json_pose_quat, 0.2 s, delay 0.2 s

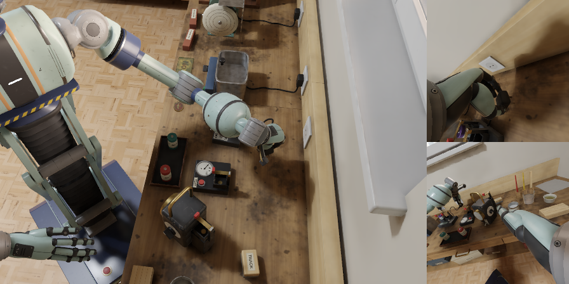R 400 -91 1036, -41 63 -66, 89 44 -12, 27, tips 55 104 74, 26 139 102, 4 153 102, -18 145 98. L 511 543 951, -25 5 -97, -17 -99 -1, 28, tips 15 -27 124, 24 -71 125, 6 -69 124, -10 -43 56. Camera 895 -25 1918, -43 38 -82, 63 78 3
{"right": {"position": [0.400, -0.091, 1.036], "rotation": [0.378, -0.501, -0.760, -0.168], "gripper": 0.027, "thumb": [0.055, 0.104, 0.074], "index": [0.026, 0.139, 0.102], "middle": [0.004, 0.153, 0.102], "ring": [-0.018, 0.145, 0.098]}, "left": {"position": [0.511, 0.543, 0.951], "rotation": [0.015, -0.989, 0.082, 0.126], "gripper": 0.028, "thumb": [0.015, -0.027, 0.124], "index": [0.024, -0.071, 0.125], "middle": [0.006, -0.069, 0.124], "ring": [-0.010, -0.043, 0.056]}}

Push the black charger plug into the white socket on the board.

{"right": {"gripper": 0.028, "thumb": [0.055, 0.104, 0.075], "index": [0.026, 0.143, 0.097]}, "left": {"position": [0.501, 0.576, 0.963], "rotation": [0.008, -0.996, -0.073, -0.047], "gripper": 0.014, "thumb": [0.019, -0.064, 0.107], "index": [0.022, -0.049, 0.118], "middle": [0.005, -0.051, 0.117], "ring": [-0.010, -0.042, 0.056]}}
